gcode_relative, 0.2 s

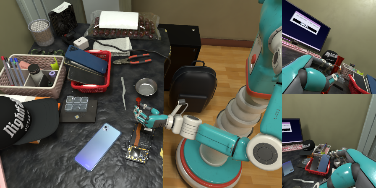R 422 -95 344, -5 79 -61, 99 10 5, 63, tips 10 -8 81, 14 69 82, 3 70 83, -8 70 80, -19 69 68. L 390 238 94, 86 -51 -1, -49 -83 -26, 6, tips 13 -25 81, 13 -42 84, 2 -40 83, -8 -39 80, -14 -26 40. Camera 300 585 632, 15 -59 -80, -96 -27 2

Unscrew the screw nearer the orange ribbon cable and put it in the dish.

T2 G91 G1 X0.1 Y-0.7 Z-0.1 A0.4 B0.2 C7.6 S0.0
